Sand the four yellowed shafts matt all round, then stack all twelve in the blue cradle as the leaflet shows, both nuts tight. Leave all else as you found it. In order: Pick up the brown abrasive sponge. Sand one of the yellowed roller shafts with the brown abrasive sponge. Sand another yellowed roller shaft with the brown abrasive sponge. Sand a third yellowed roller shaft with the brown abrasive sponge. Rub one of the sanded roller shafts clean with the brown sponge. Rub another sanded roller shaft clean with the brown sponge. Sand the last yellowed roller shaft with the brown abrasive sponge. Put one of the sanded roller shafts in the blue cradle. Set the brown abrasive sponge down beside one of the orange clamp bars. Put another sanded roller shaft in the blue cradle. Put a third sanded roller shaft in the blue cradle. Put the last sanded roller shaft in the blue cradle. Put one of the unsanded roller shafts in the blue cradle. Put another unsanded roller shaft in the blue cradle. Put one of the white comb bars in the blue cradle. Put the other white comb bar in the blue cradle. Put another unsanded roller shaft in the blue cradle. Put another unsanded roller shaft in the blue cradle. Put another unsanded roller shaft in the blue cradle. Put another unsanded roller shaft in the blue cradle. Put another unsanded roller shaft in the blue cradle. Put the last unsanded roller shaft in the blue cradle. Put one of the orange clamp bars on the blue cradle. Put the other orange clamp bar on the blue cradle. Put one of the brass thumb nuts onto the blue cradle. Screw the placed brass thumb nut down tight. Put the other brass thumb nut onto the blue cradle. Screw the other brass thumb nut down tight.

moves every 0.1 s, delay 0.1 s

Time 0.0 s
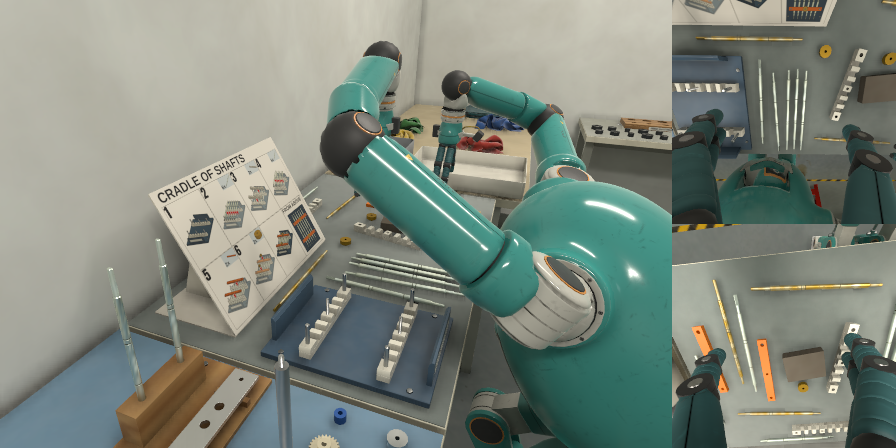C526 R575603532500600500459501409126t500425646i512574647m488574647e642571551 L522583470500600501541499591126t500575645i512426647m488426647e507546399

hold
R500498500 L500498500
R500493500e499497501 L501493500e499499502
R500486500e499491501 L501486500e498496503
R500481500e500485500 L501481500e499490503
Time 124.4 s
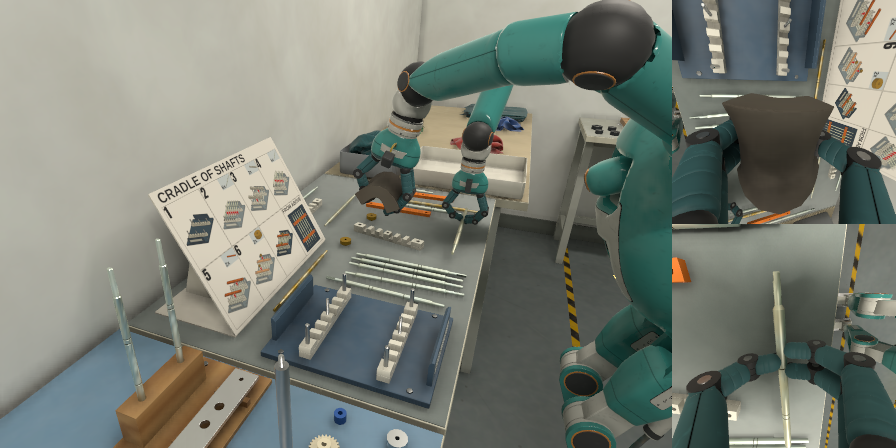C526 R589632518500600500593500464002t500488628i512508630m488508630e624521559 L521587448475596511411473536014t500513638i512482642m488483642e576512382

L500501500t500503505i500501503m500501503
Lt500506505i500498503m500498503
Lm500498502
Lt500502502i500500501
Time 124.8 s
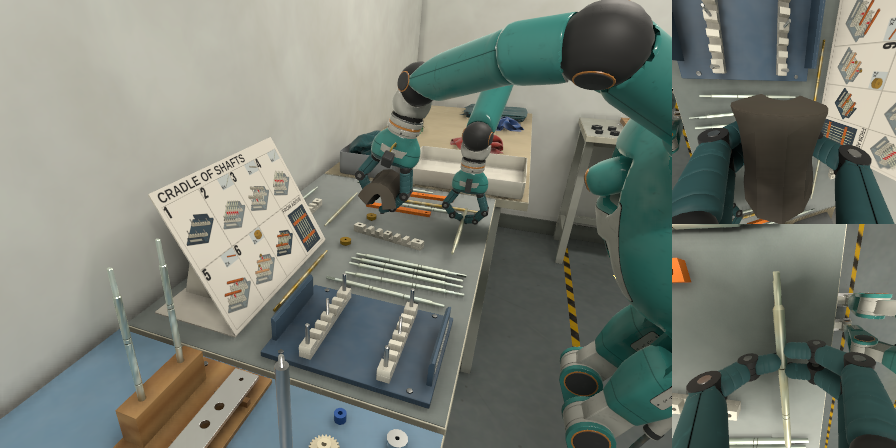C526 R589632518500600500593500464002t500488628i512508630m488508630e624521559 L521587448475596510411473536015t500515642i512483645m488484644e576512382

Lt500501501i500500501m500500501
R500501500 Lt500501501i500500501m500499501
R501506500
R502512501 Li500501500
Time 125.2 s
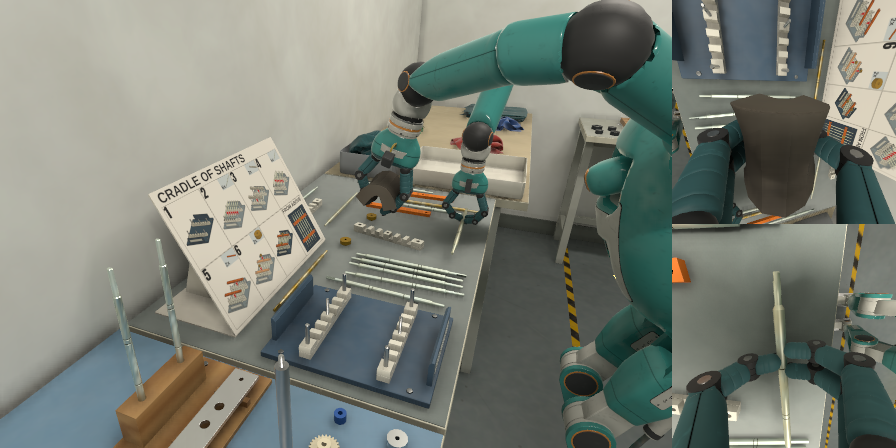C526 R589633518500600500593500464002t500488628i512508630m488508630e624522559 L521587448475596510411473536024t500521645i512480647m488481646e576512382

R502518502500499500500 Lt500499500i500501500
R502521502e495517502
R502518501e497517504
R502512500e499513504 Li500501500
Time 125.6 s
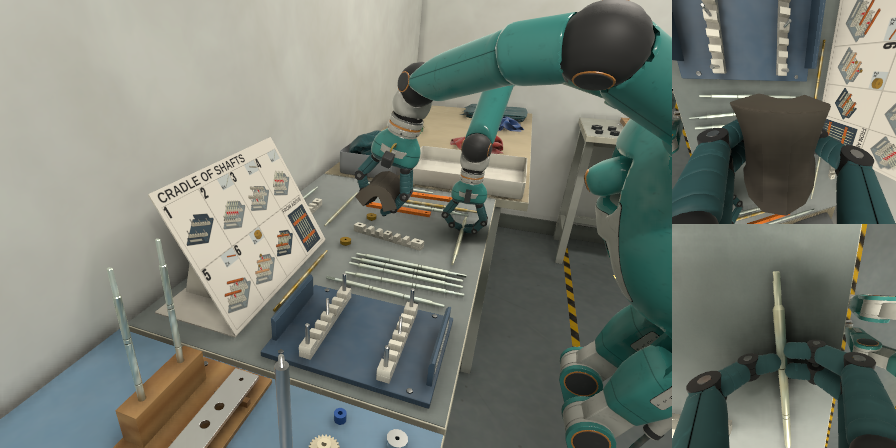C526 R590640518500600500593499464002t500488628i512508630m488508630e622527559 L521587448475596510411473536025t500522646i512480647m488481646e576512382

R500507500e499507501
R500504500e499504500
Rm500485490e499503500
hold
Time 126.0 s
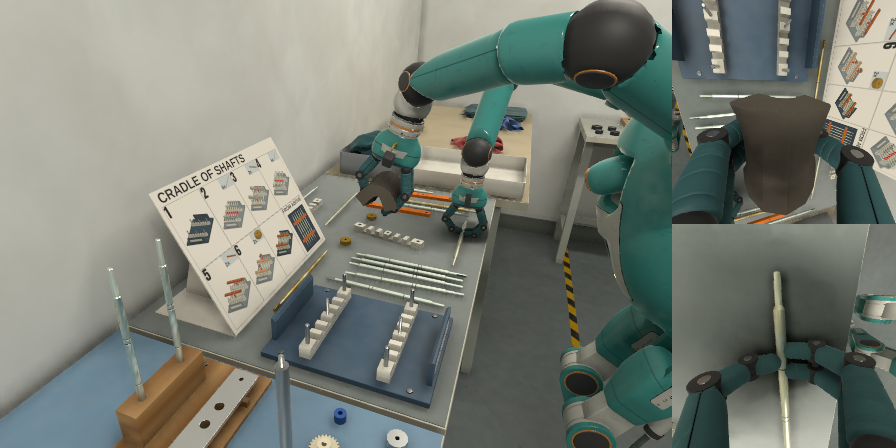C526 R590642518500600500594500465002t500489628i512508630m488508629e622530560 L521587448475596510411473536025t500523646i512479647m488481646e576512382

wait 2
R500504500t500510494i500492496m500491495 Lm500501500
Rt500502499i500498499m500498499
Rt500499500i500501500m500501500
Rt500497500i500502500m500502500 Lt500499500
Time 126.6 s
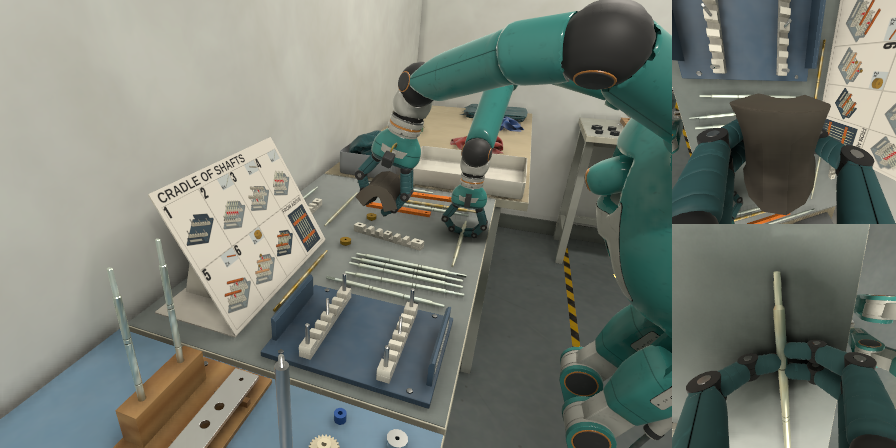C526 R590642518500600499594500465004t500488628i512508630m488508629e622530560 L521587448475596510411473536026t500523646i512479647m488481647e576512382

Rt500497500i500503501m500504500 Lm500501500
Rt500494500i500508501m500507500
Rt500494502i500510502m500509502
Rt500494502i500511503m500509503 Lm500501500
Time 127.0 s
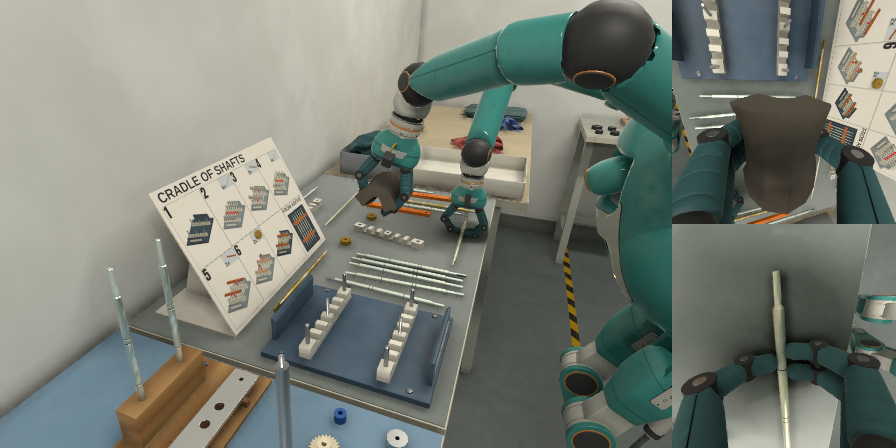C526 R589643518500600499594500465011t500484628i512511628m488512628e622530560 L521587448475596510411473536027t500524646i512479647m488480647e576512382

Rt500495502i500510503m500508503
Rt500496502i500508503
Rt500496502i500507503m500506503
Rt500497502 Lt500497499
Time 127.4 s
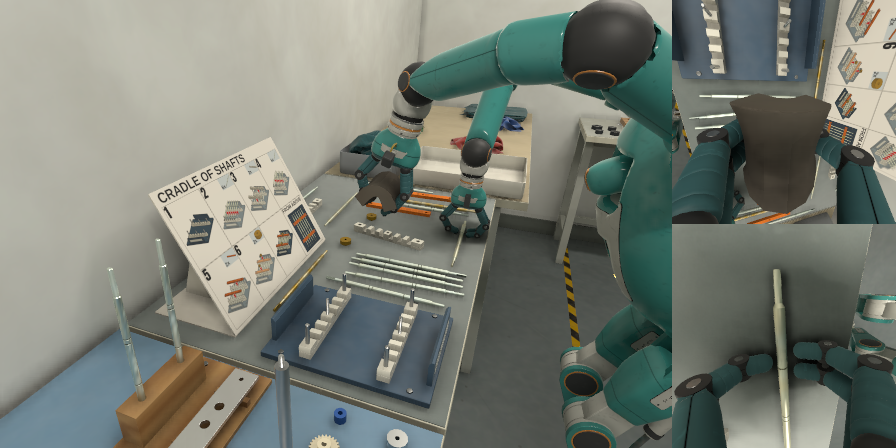C526 R589642518500600499594500465022t500479629i512519629m488518629e622530560 L521587448475596510411473536027t500524646i512479647m488480647e576512382

Rt500501501i500503502m500503502
Rt500505499i500499500m500499500
Rt500508497i500496499m500496499
R502502500t500510496i500493498m500494498
R501496501t500506498i500495499
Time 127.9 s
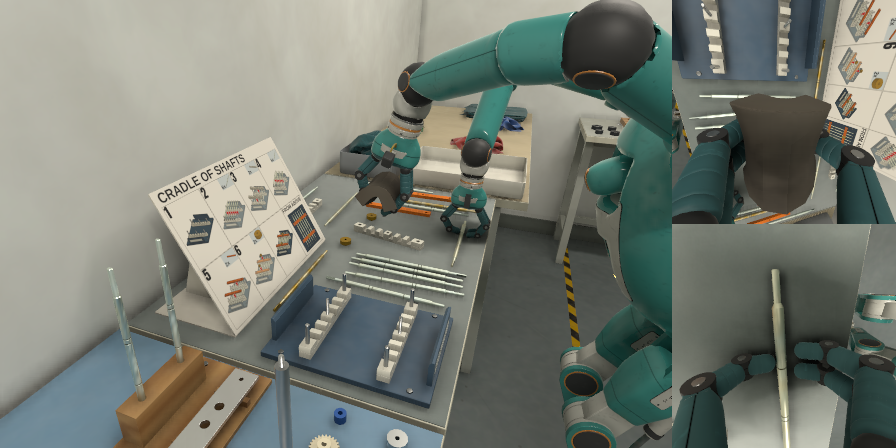C526 R590642518500600499594500465013t500486627i512516628m488516629e622530560 L521587448475596510411473536027t500523646i512479647m488480647e576512382

R500489503500503500500t500495503i500502502m500503502
R501482507499508501500m500504503
R503481516498517501500m500504502
R503487524497525500500
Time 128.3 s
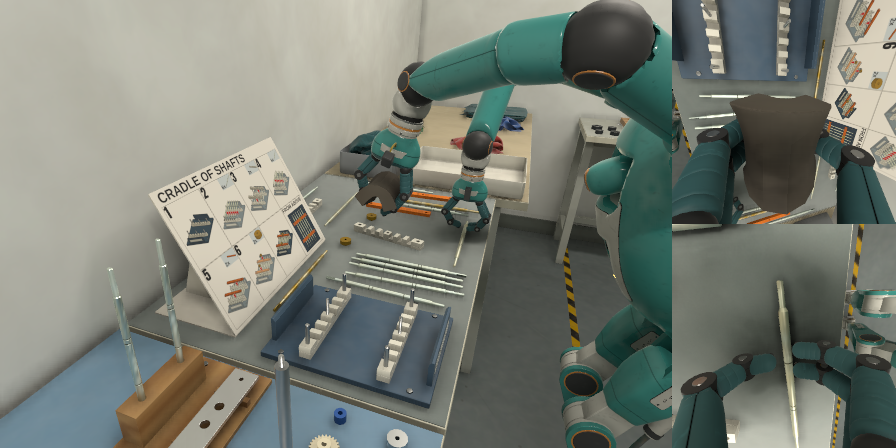C526 R590636521499600498588500452019t500482629i512517630m488517631e626526564 L521587448475596511411473536027t500523646i512479647m488480647e576511382

R502495517498518500500
R501499506
hold
hold
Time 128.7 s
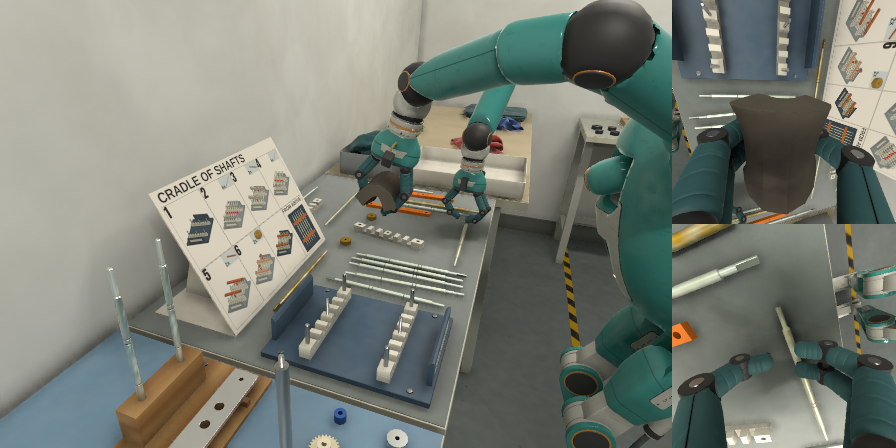C526 R590634526498600497579499439020t500481630i512518630m488518630e630525568 L521587448475596510411473536027t500523646i512479647m488480647e576512382

R501498508499509500500
R502496518498519500500
R504494530496531499500e524505524
R505494538494541499500
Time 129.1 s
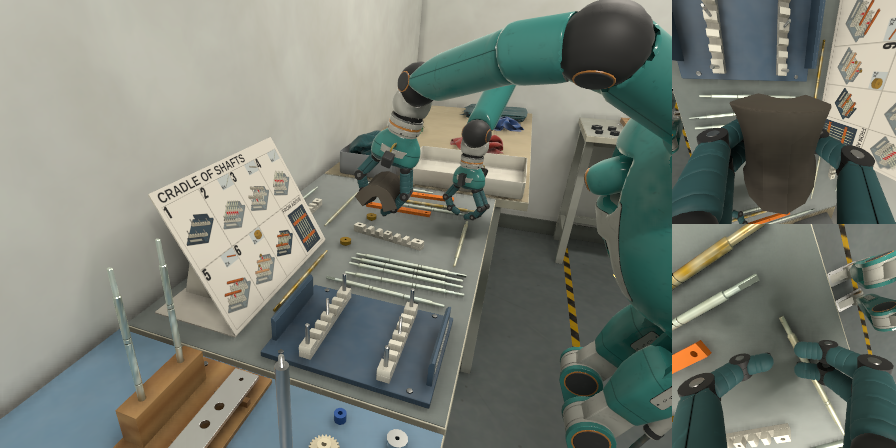C526 R591633533498600494560497420020t500481630i512518630m488518630e635525573 L521587448475596511411473536027t500523646i512479647m488480647e576511382

R506494544494546499500
R506493543494546498500
R506494541493544497500
R505495539493540497500
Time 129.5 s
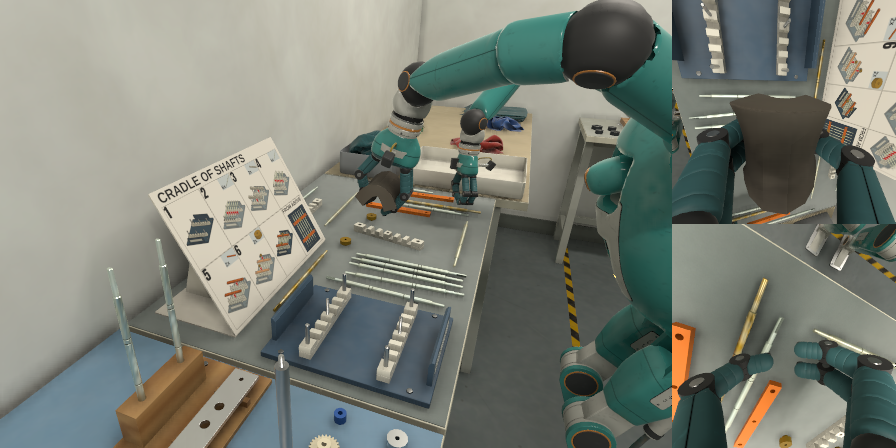C526 R593630551495599487496487401020t500481630i512518630m488518630e650526584 L521587448475596511411473536027t500523646i512479647m488480647e576511382

R504496530495530497500
R502497518497519498500
R500498508499510499500
R500499502
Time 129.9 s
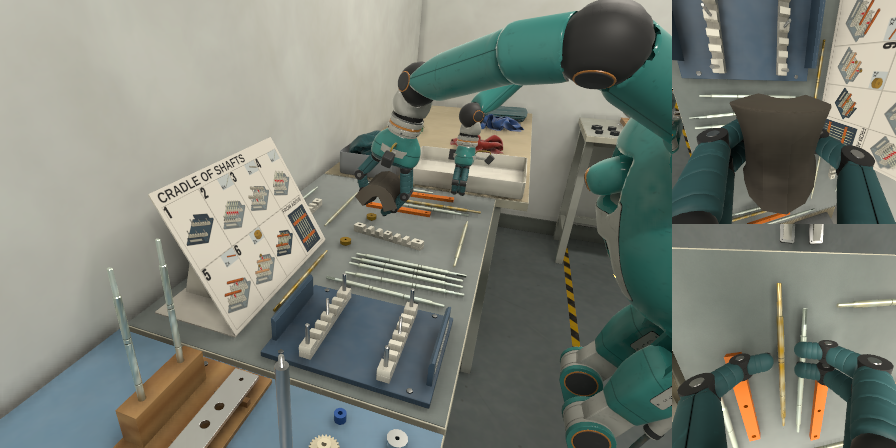C526 R594628560493598484464483408020t500481630i512518630m488518630e656527587 L521587448475596510411473536027t500523646i512479647m488480647e576511382

hold
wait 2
R500504500
R499509499
R499517499
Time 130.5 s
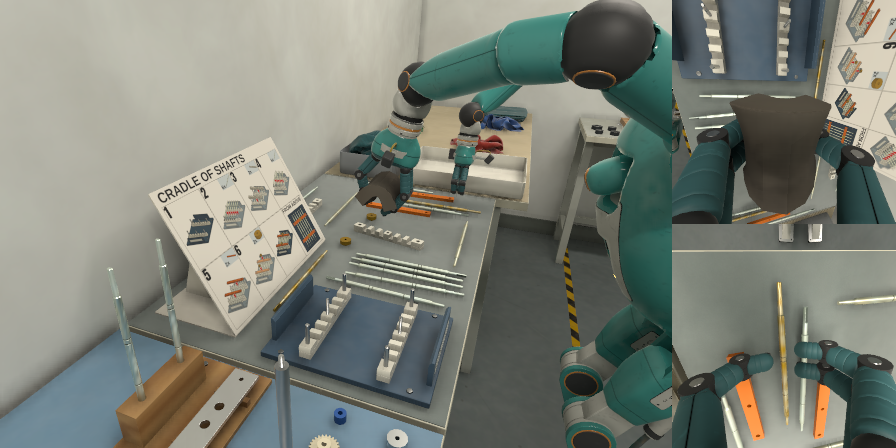C526 R594629560494599484464483408020t500481630i512518630m488518630e655528587 L521587448475596510411473536027t500523646i512479647m488480647e576511382

R499522498
R499523499
R499519499
R500514501
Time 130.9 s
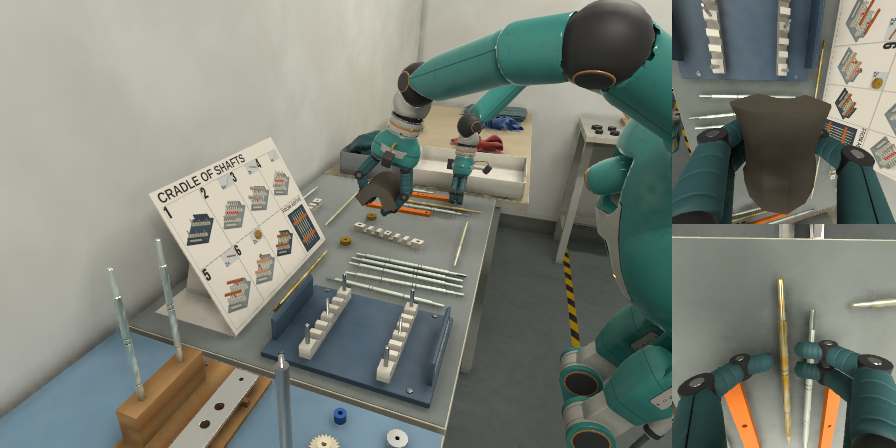C526 R593638559494599484464483408020t500481630i512518630m488518630e652533587 L521587448475596510411473536027t500523646i512479647m488480647e576511382

R501510504
R503506507501500499500
R504503508502500499500
R504503508506500497500
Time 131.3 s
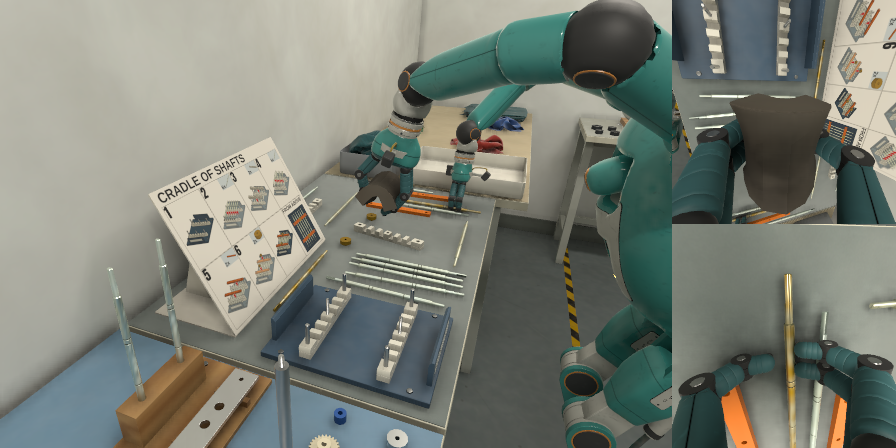C526 R593641561494599485464483408018t500482628i512518630m488518630e651535587 L521587448475596510411473536027t500523646i512479647m488480647e576511382

R504504506510500495500e490500495
R502504504510500496500t500497502e490501495
R502504503507501497500
R502503502504501498500t500496503
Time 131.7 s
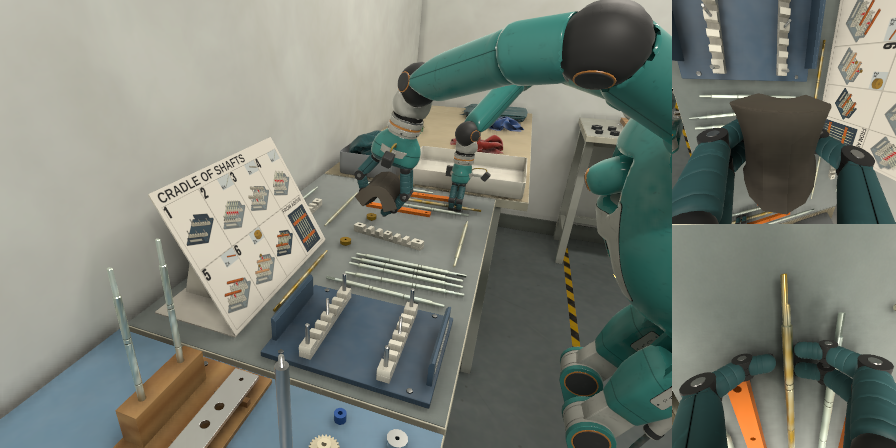C526 R595642563499600497463497407018t500483628i512518630m488518630e648534585 L521587448475596510411473536027t500523646i512479647m488480647e576511382

Ri500500501
Rt500504501i500496501m500496501
hold
Ri500496501m500496501
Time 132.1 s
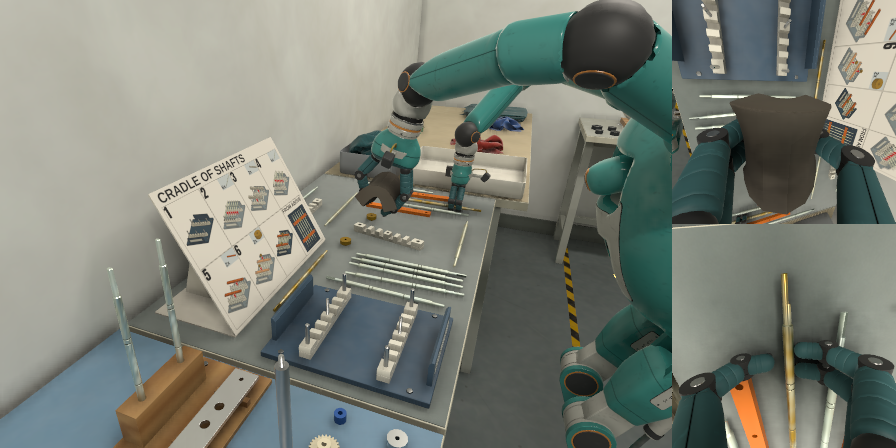C526 R595642563500600500463499407018t500482629i512518630m488517630e647534584 L521587448475596510411473536027t500523646i512479647m488480647e576511382

Rt500503500i500496500m500495500
Rt500503501i500496501
Ri500496501m500495501
Rt500503501i500496501m500496501
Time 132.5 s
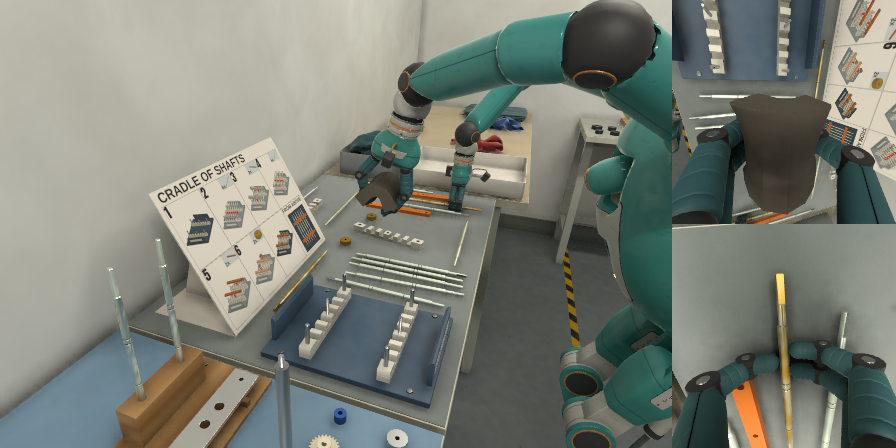C526 R595642564500600500463499407009t500487629i512513630m488512630e647534584 L521587448475596510411473536027t500523646i512479647m488480647e576511382

Rt500499500i500500501m500500501
Rt500506496i500495497m500495497
Rt500512491i500490494m500490493
Rt500517487i500486491m500486490
